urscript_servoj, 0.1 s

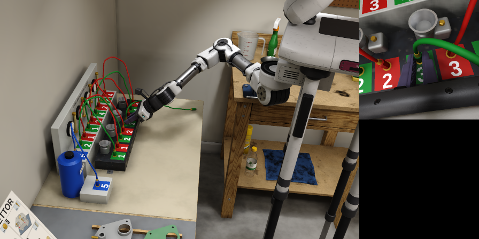R joints 47 97 -111 113 35 -47 81, 846 86 62, 73 18 -66, 25 -97 2, 12. Torso joints 654. Base. Camera 166 1472 1087, 25 -80 -55, -94 -33 5
servoj([0.8245, 1.6997, -1.9369, 1.9745, 0.6081, -0.8123, 1.4143])
rq_move(227)
set_torso([0.654])
set_base([0.000, 0.000, 0.0000])

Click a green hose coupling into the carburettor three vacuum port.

servoj([0.8261, 1.7039, -1.9345, 1.9776, 0.6144, -0.8135, 1.4129])
rq_move(195)
set_torso([0.655])
set_base([0.000, 0.000, -0.0001])
